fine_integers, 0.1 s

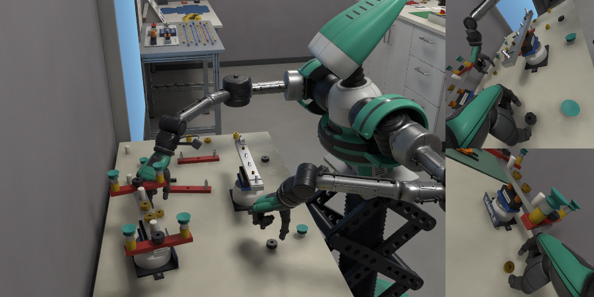R 679 24 55, 0 0 -100, 76 64 0, 29, tips 15 17 125, 15 77 125, 6 44 74, -10 40 66, -21 39 60. L 417 261 58, 0 0 -100, -50 87 0, 31, tips 15 -15 125, 15 -78 126, 6 -43 74, -10 -40 66, -21 -39 60. Base. Camera 788 1196 786, -23 -87 -44, -96 27 -3
67890,2429,5505,13244,28473,-9,2853,1498,1674,12461,1528,7682,12547,597,4372,7445,-1002,4001,6646,-2132,3901,5973,41684,26111,5845,8145,-30297,45,3072,1477,-1499,12471,1518,-7794,12552,611,-4348,7420,-966,-4037,6632,-2144,-3908,6006,0,0,0

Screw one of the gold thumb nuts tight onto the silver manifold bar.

67896,2378,3360,13247,28477,-21,2022,1501,2299,12462,1530,7162,12548,593,4374,7456,-1010,4009,6666,-2049,3909,5934,41684,26101,5838,8144,-30296,44,3063,1470,-1492,12471,1520,-7796,12552,636,-4351,7446,-968,-4037,6641,-2095,-3882,5974,-1,8,4
